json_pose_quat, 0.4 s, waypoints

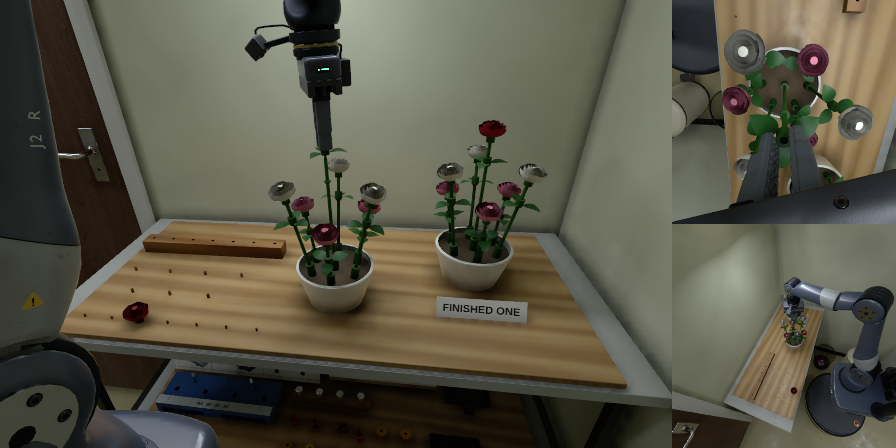R 457 -234 318, -1 -3 -100, 98 18 -2, 13. Base. Camera -108 -255 477, 88 1 -48, -1 -100 -4
{"arm": {"position": [0.457, -0.234, 0.318], "rotation": [0.006, 0.640, 0.768, -0.017], "gripper": 0.013}, "base": [0.000, 0.000, 0.000]}

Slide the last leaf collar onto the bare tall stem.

{"arm": {"position": [0.457, -0.235, 0.285], "gripper": 0.009}}
